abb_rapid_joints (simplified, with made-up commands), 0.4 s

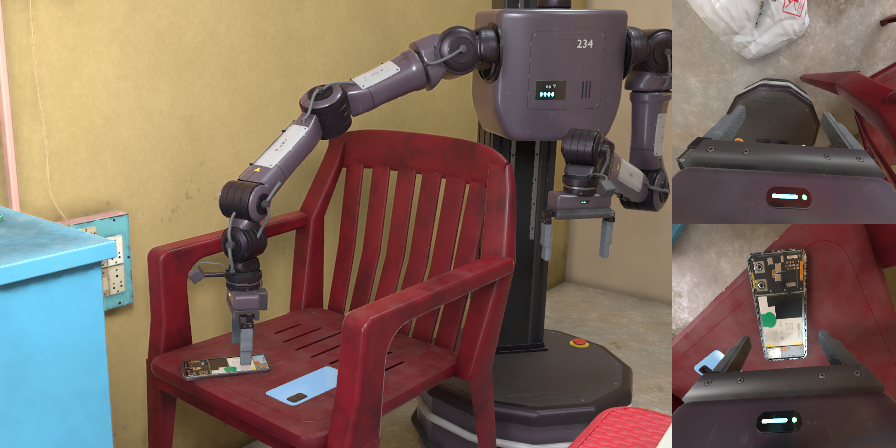R joints 11 69 -33 42 -58 -1 135, 287 -692 460, 0 -5 -100, -100 -9 0, 98. L joints 2 2 -51 116 7 -115 45, 305 -38 624, 0 0 -100, 0 -100 0, 110. Torso joints 499. Camera 1723 -757 1056, -96 16 -24, 17 99 0
T_ROB_R: MoveAbsJ [10.7,68.8,-33.0,41.7,-58.4,-1.0,134.9], v10, fine, tool0;
T_ROB_R: g_MoveTo 98.0;
T_ROB_L: MoveAbsJ [1.8,2.5,-51.2,115.8,7.1,-115.1,44.7], v10, fine, tool0;
T_ROB_L: g_MoveTo 110.0;
Set_torso [499.1];

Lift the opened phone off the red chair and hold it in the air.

T_ROB_R: MoveAbsJ [13.3,66.7,-34.2,37.8,-58.1,-1.0,132.4], v40, fine, tool0;
